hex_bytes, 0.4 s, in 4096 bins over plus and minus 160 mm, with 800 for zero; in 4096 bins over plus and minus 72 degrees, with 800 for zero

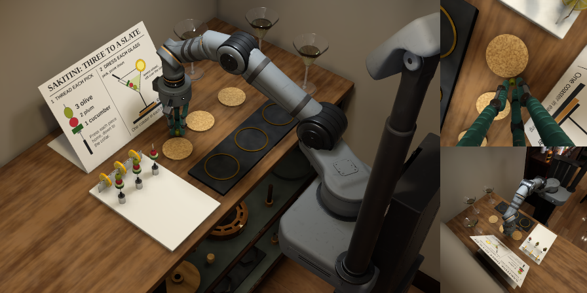R -122 1340 1345, 1 100 -1, -85 0 -52, 20. Camera 1369, 1 73 69, 100 -1 0

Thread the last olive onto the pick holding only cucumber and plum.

8DC91942E800800800E26
